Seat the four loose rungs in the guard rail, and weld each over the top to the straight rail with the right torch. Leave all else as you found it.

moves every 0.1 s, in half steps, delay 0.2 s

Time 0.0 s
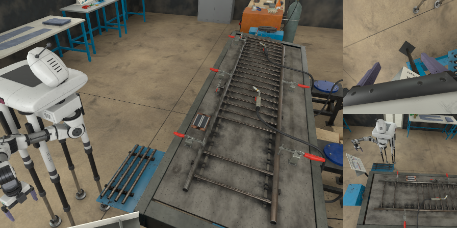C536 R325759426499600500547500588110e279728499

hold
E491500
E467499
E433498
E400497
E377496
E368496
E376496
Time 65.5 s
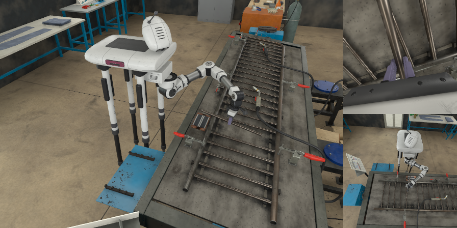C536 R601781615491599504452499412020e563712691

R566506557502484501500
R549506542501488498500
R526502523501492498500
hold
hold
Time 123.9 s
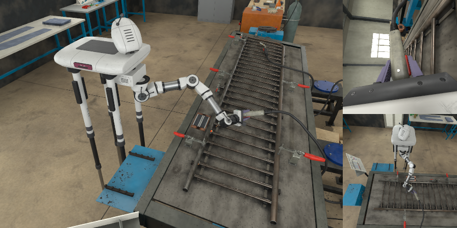C536 R637770633583510555509595469043e529715649

R544464578
R509496555502498489500
R473530525
R447556498
R439560488
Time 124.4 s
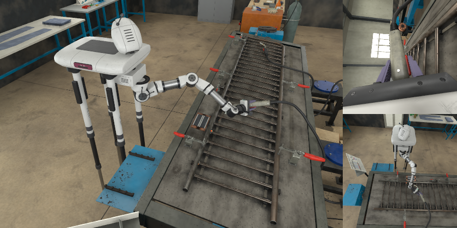C536 R646766649583509555510595469043e528716655

R439560484e499514502
R448550485
R467528492
R485508498
hold
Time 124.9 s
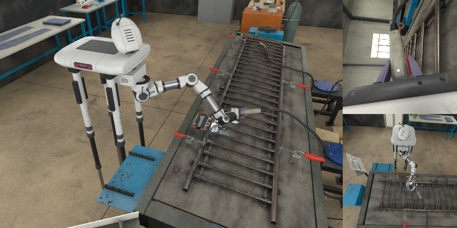C536 R632782646583509555510595469043e528719657

hold
hold
hold
hold
hold
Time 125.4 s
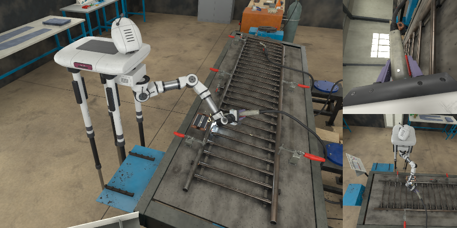C536 R631783646583509555510595469043e528719657

hold
R499492502
hold
R500492504
hold
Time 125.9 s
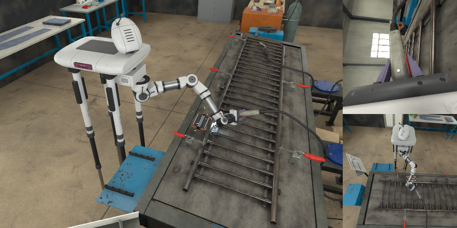C536 R631783646583509555510595469043e528719657

hold
R499492502
R498492503
R500492504
hold
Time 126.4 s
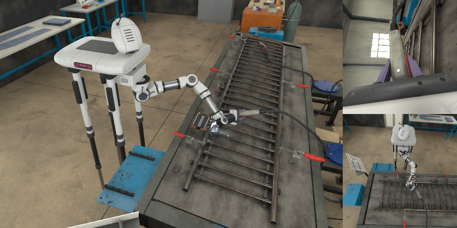C536 R631783646583509555510595469043e528719657

R500494504
hold
R500492504
R500490504
R499486506
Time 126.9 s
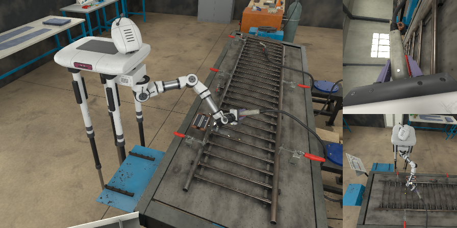C536 R631783647583509555510595469043e528719657

hold
R499488506
hold
R500490504
R498492503
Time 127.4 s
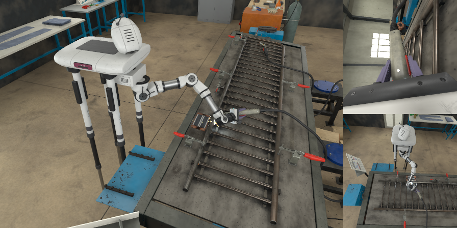C536 R632781648583509555510595469043e528718658

hold
R498492503
R498492503
R497492505
R498494503
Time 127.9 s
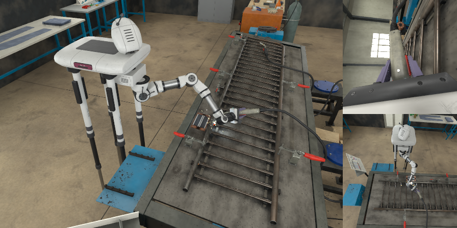C536 R632781649583509555510595469043e528718659

R498494503
R498494503
R498494503
R500494504
R500494504
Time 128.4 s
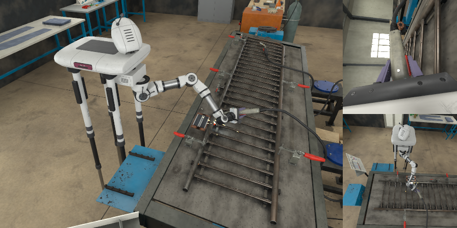C536 R632781649583509555510595469043e527718659

hold
R498494503
R500494504
R500494504
R500494504
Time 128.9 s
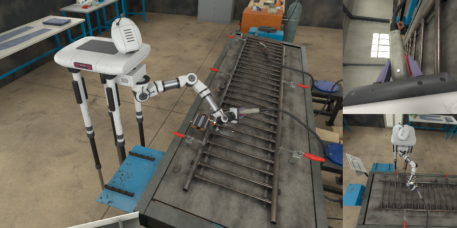C536 R632782650583509555510595469043e527718659

R498496503
R498496503
R498496503
R500496504
hold
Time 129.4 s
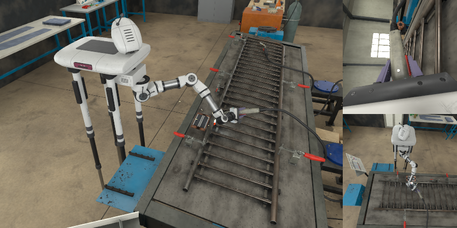C536 R632782651583509555510595469043e527719660

R498496503
hold
R499498502
R499498502
hold
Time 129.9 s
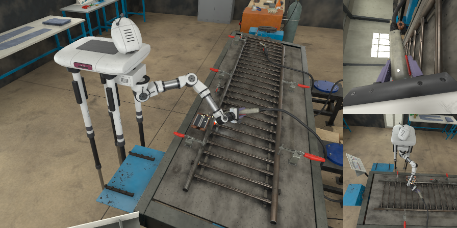C536 R632783652583509555510595469043e527719660

R497496501
R497498501
hold
R499498502
hold
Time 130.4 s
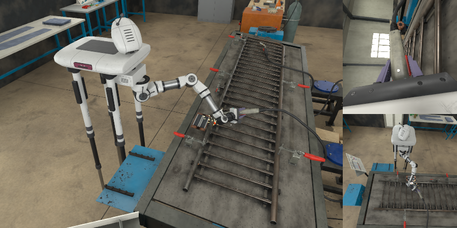C536 R632783652583509555510595470043e527720660

hold
hold
hold
hold
R529462511
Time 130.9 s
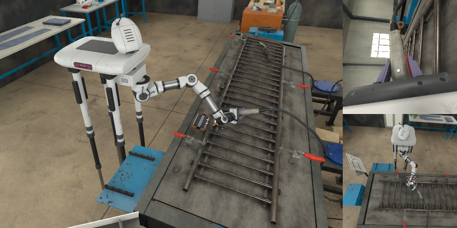C536 R632784652583509555510595470043e528720660

R557430521499498494500
R555414510496504500500
R530424486492510502500
R490444454487518506500e475450536
R457468432485524509500e469452551
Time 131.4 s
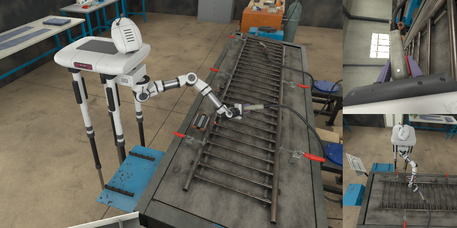C536 R642772653584513552505594467043e526713660

R440480421484526511500e466464559
R439478416484526511500e468472553
R439478416482526510500e469486554
R437480415482528510500e470484545
R437480415481528512500e473492544
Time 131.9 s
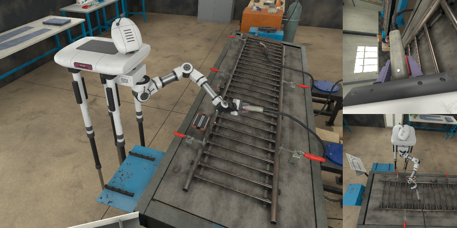C536 R630765634590534529481587455043e518703674

R436480414483530513500e476504544
R436480414483530513500e479520546
R436480414481530512500e481516538
R436478414480530514500e484506526
R435478418481528512500e489520526
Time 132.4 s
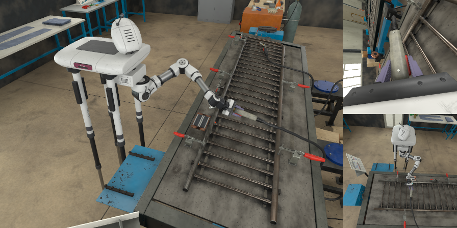C536 R613762612586552499455574451043e512703683

R445482433483524508500e493526524
R460486450487518506500e495514516
R479490473492512502500e496508510
R491492488
R497494498
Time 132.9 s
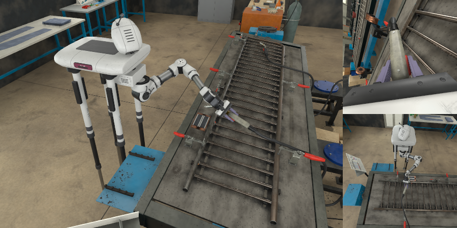C536 R599758595576561477437561453043e511704686

hold
R497492498496504495500
hold
hold
R498494499
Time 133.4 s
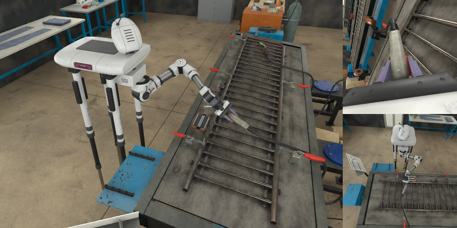C536 R599758595576561477436561453043e511705686

hold
hold
hold
hold
hold
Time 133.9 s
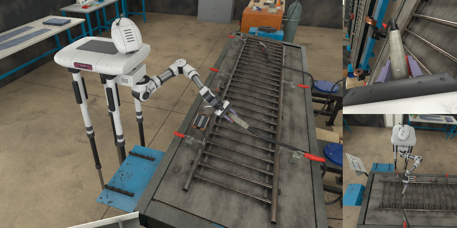C536 R599758595576561477436561453043e511705686

hold
hold
hold
hold
hold
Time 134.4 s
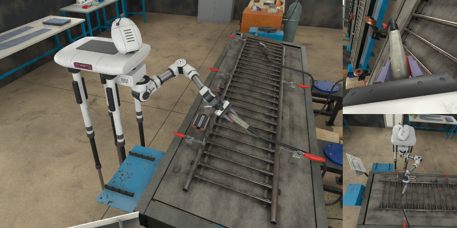C536 R599758595576561477436561453043e511705686

hold
hold
hold
hold
hold
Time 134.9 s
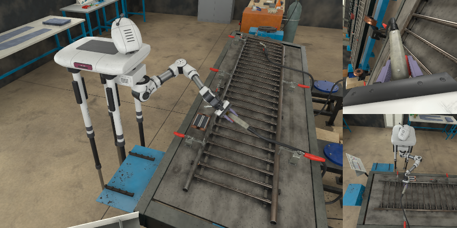C536 R599758595576561477436561453043e511705686

hold
hold
hold
hold
hold
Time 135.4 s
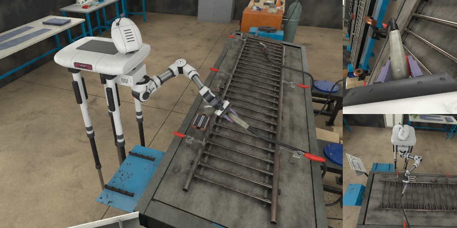C536 R599758595576561477436561453043e511705686

hold
hold
hold
hold
hold
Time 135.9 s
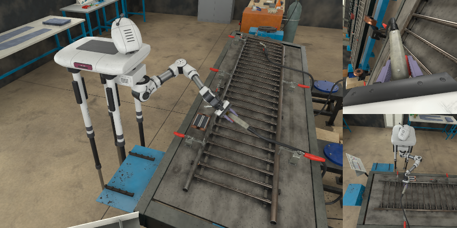C536 R599758595576561477436561453043e511705686

hold
hold
hold
hold
hold
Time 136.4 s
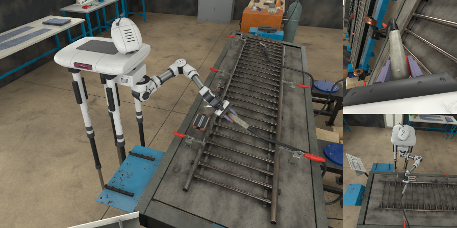C536 R599758595576561477436561453043e511705686

hold
hold
hold
hold
hold
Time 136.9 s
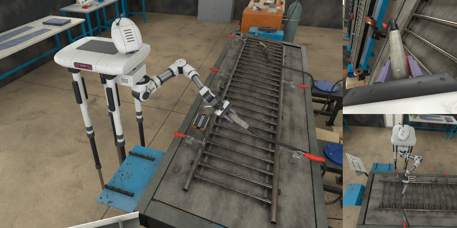C536 R599758595576561477436561453043e511705686

hold
hold
hold
hold
hold
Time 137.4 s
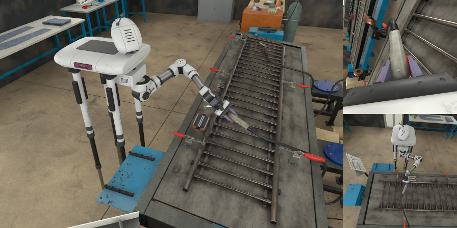C536 R599758595576561477436561453043e511705686

hold
hold
hold
hold
hold
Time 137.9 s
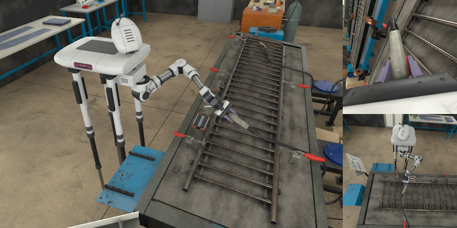C536 R599758595576561477436561453043e511705686

hold
hold
hold
hold
hold
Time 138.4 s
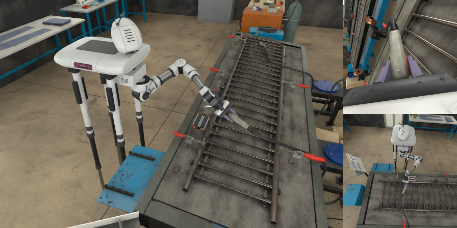C536 R599758595576561477436561453043e511705686

hold
hold
hold
hold
hold
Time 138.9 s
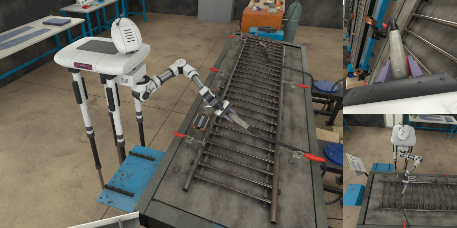C536 R599758595576561477436561453043e511705686

hold
hold
hold
hold
hold
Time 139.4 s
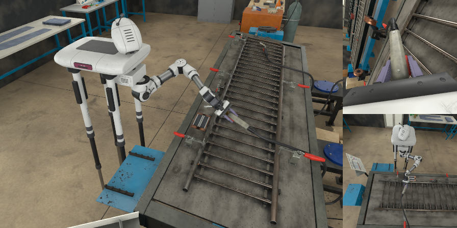C536 R599758595576561477436561453043e511705686

hold
hold
hold
hold
hold
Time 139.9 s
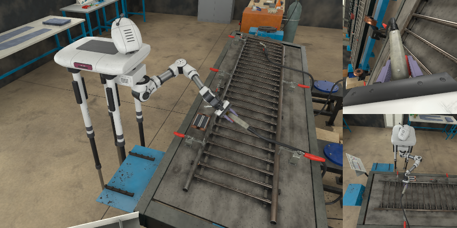C536 R599758595576561477436561453043e511705686

hold
hold
hold
hold
hold
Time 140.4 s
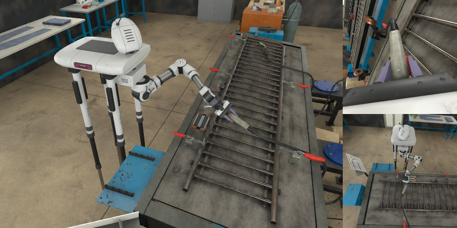C536 R599758595576561477436561453043e511705686

hold
hold
hold
hold
hold
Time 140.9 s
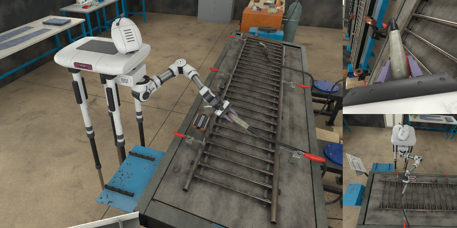C536 R599758595576561477436561453043e511705686

hold
hold
hold
hold
hold
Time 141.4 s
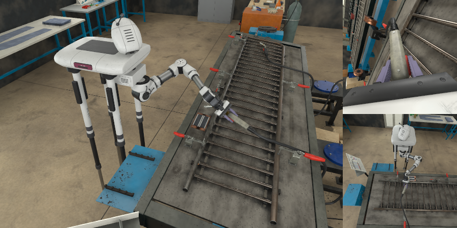C536 R599758595576561477436561453043e511705686

hold
hold
hold
hold
hold
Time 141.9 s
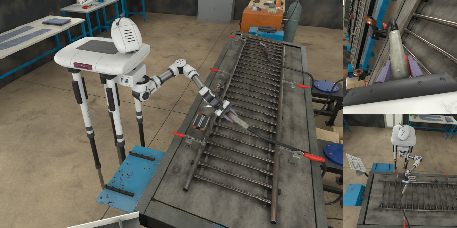C536 R599758595576561477436561453043e511705686

hold
hold
hold
hold
hold
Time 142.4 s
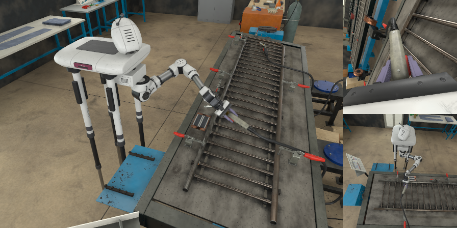C536 R599758595576561477436561453043e511705686

hold
hold
hold
hold
hold
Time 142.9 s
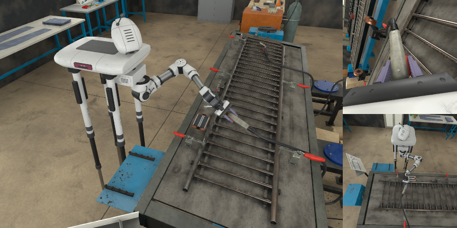C536 R599758595576561477436561453043e511705686

hold
hold
hold
hold
hold
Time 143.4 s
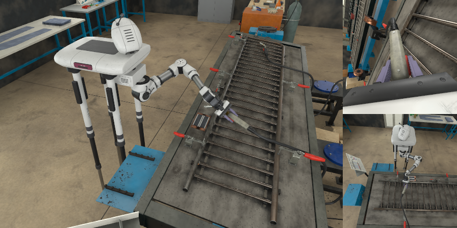C536 R599758595576561477436561453043e511705686

hold
hold
hold
hold
hold
